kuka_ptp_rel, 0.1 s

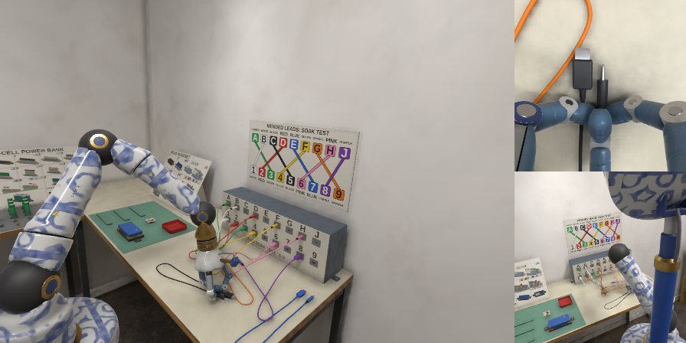R joints -38 36 -60 117 29 41 155, 458 -123 0, 2 -21 -98, -98 21 -7, 10, tips 0 -12 133, 12 7 133, 12 -7 116. Torso joints 426. Base. Camera 30 -677 561, 70 67 -24, 70 -71 6

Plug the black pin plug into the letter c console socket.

GRIP(0.0)
SET_thumb({thumb_x 0.0, thumb_y 2.3, thumb_z -0.2})
SET_index({index_x -1.5, index_y -0.3, index_z 0.1})
